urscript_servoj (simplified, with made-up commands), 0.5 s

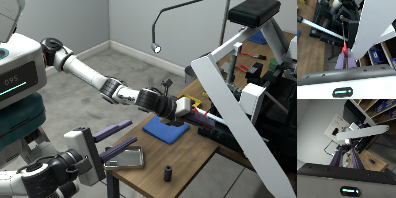R joints 76 12 -31 50 -66 72 1, 645 25 1084, 11 99 -7, 47 -11 -88, 36. L joints 68 13 -36 64 -15 -95 -62, 727 355 945, 55 67 -50, 67 0 74, 10. Torso joints 217. Camera 1056 -463 1632, -48 67 -57, 80 60 4
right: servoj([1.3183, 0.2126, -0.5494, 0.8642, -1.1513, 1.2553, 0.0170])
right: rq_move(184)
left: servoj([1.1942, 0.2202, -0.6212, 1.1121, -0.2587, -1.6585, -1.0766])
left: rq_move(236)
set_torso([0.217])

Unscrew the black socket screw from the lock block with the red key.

right: servoj([1.3179, 0.2124, -0.5500, 0.8653, -1.1519, 1.2540, 0.0177])
left: servoj([0.8989, 0.3200, -0.7187, 1.2719, -0.9170, -1.2651, -0.0729])
left: rq_move(255)
